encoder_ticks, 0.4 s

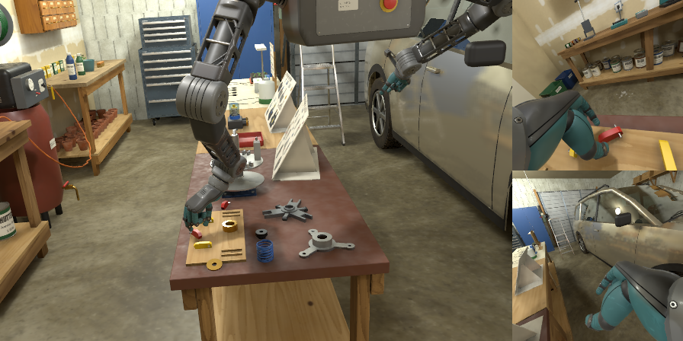R joints 40 78 -83 114 -8 -49 161, 503 -392 320, 57 35 -74, 53 -85 0, 26, tips 15 18 125, 15 76 126, 6 43 74, -10 41 66. L joints -36 31 -19 95 -17 -76 154, 141 430 54, 16 7 -98, 37 -93 -1, 21, tips 15 -21 124, 15 -71 125, 7 -43 74, -10 -40 66. Torso joints 659. Base. Camera -1190 549 704, 91 -21 -34, -25 -97 -6
2504,2934,1098,3344,1958,1487,3883,26,15,18,125,15,76,126,6,43,74,-10,41,66,1640,2405,1836,3125,1855,1180,3802,21,15,-21,124,15,-71,125,7,-43,74,-10,-40,66,659,0,0,2048

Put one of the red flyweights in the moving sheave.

2505,2934,1098,3344,1958,1487,3883,26,15,18,125,15,76,126,6,43,73,-10,41,66,1682,2385,1828,3054,1849,1213,3798,13,15,-26,124,16,-66,125,6,-43,74,-10,-40,65,660,0,0,2048
